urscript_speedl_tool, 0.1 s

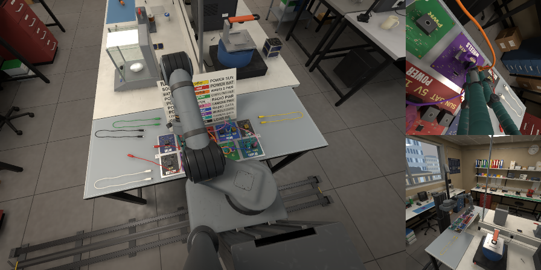R -88 794 293, 5 78 -62, 23 -62 -75, 15. Base. Camera 1707, 0 89 46, 100 0 0

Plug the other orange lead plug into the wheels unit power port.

speedl(in_tool([0.009, 0.006, 0.001, 0.01, 0.02, 0.01]), a=5)
rq_move(202)
set_base([0.000, 0.000, 0.00])
